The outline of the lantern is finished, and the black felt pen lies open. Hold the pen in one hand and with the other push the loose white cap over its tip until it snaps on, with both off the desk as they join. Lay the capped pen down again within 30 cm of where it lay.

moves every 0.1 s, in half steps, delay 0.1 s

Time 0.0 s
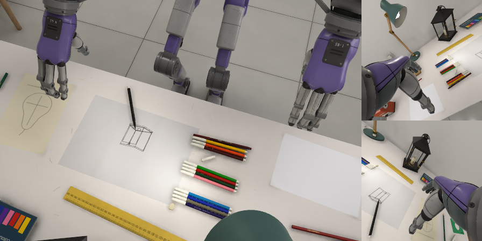C564 R444655354500600500469500405096t515488623i521606624m504606625r487607622e405637428 L560639332500600500531500595096t515512623i521394624m504394625r488393622e623633384

hold
Lm500502500
Li498500500m500519499r500511501
Li496500500m500544485r500542494
Li495500500m501556462r502564467
Lm502543456r503553447
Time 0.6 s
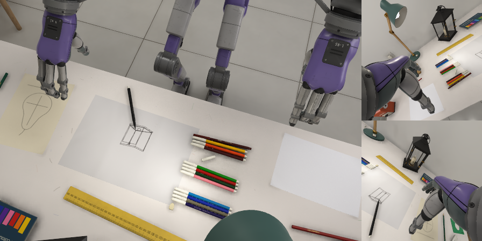C564 R444655354500600500469500405096t515488623i521606624m504606625r487607622e405637428 L560639332500600500531500595087t515512623i518395624m504426618r487420621e623633384

Li498500500m502519467
Lr501503475
Lm501501493r500500492
Lm500500496r500499496
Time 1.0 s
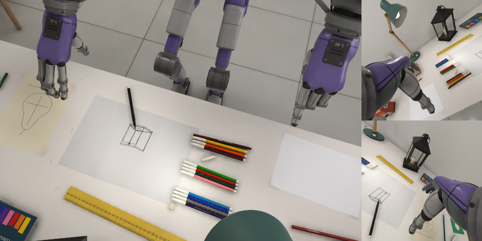C564 R444655354500600500469500405096t515488623i521606624m504606625r487607622e405637428 L560639332500600500531500595072t515512623i516395624m506456578r490460569e623633384

Rm500498500 Lr500500498
Ri498500500m500481499r500489501
Ri496500500m500456485r500458494
Ri495500500m502444462r502436467
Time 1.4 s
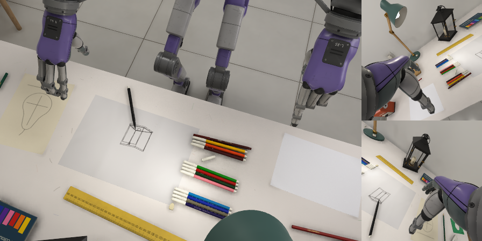C564 R444655354500600500469500405096t515488623i520606624m504595625r487601622e405637428 L560639332500600500531500595072t515512623i516395624m506456575r490460566e623633384

Rm502457456r503447447
Ri498500500m502481467r502475456
Rm501495486r501496477
Rm500498493r500499493
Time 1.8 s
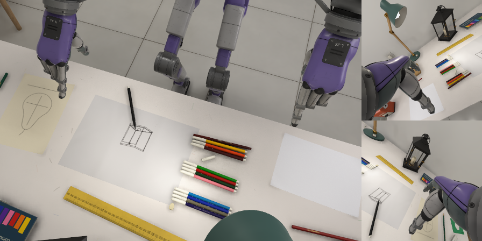C564 R444655354500600500469500405072t515488623i516604624m506544580r490540573e405637428 L560639332500600500531500595072t515512623i516395624m506456575r490460566e623633384

Ri499499500m500500495r500500495
R503504499498502499500t500506501i499494501 L496506499499496502500t500494501i500505501
R507512500498504496500t500511501i500489501 L488514499498490503500t500489501i500511501
R512520501496508495500t500512501i500486499 L478522500499482504500t500488501i500512501
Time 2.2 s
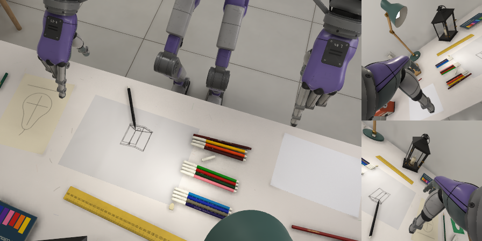C564 R445655354500600500468500405067t515491624i515601625m506544574r490540567e405637428 L559640332499600499529501596067t515509624i516398625m506456575r490460566e623633384

R514526500497512493500t500511499i500487493 L471530500498478506500t500489500i499513496
R517530500496514492500t500510494i500487486 L468534498497474508500t500490494i499513487
R520532499496512492500t500512486i501488484 L468534498497472508500t500488487i501513483
R519532501495512494500t500511484i501489489 L467536499497472508500t500489483i501510486
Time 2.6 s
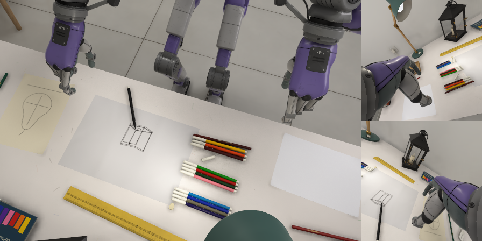C564 R448661354505600497461499408042t515506621i515582615m506544574r490540567e405640428 L553646332495600497513503599043t515494622i515417617m506456575r490460566e621635382

R517532500496512492500t501510488i502490496 L467536499497474508500t501491487i502510494
R519532501496514492500t501511494i501494499 L468536498498474506500t501489493i500504499
R519532501496514492500t501510498i500495500 L468534498498474506500i501505500
R517530500495512494500t500502499i500496499r500500499 L467536499497474508500t500496499i500503500
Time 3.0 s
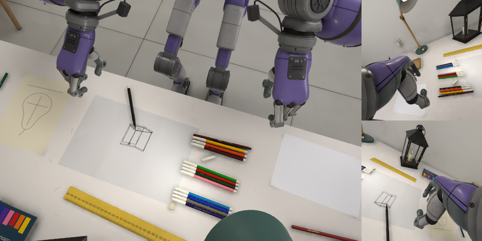C564 R452667354510599493452498412023t516520607i517571608m506544574r490540567e406645427 L546653331491599495494505600024t516481607i517427608m506456575r490460566e616639377

R517532500494512491500t500506497i502489496m500500498r500500497 L467536499497472508500t500498500
R517532500494512491500t500500499i500499500m500500501r500501500 L468538500497472508500e470512480
R516534501496514492500t501502500m500500501r500500501 L467536499497472508500e470502480
R516532501496514492500t501500501 L470536499497474508500t500501500i500502500m500500499e467498480
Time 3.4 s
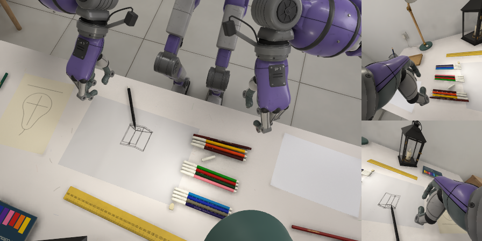C564 R456674353515598488445498417015t517525605i518565606m506544573r490540565e407650427 L540661331486599490474506596019t517477607i517430608m506456575r490460566e609643373

R516532501496512492500 L470536499497474508500t500499499i501504499m500500498r500500498e467500480
R514534500496512492500 L470538499498474506500t500500499i500501500m500501500r500500499e467500480
R514532500495512494500 L470538499498474506500t500499500i500499500r500500501e463498480
R514534500495514494500 L470538499497472508500m500500501r500500501e463498480
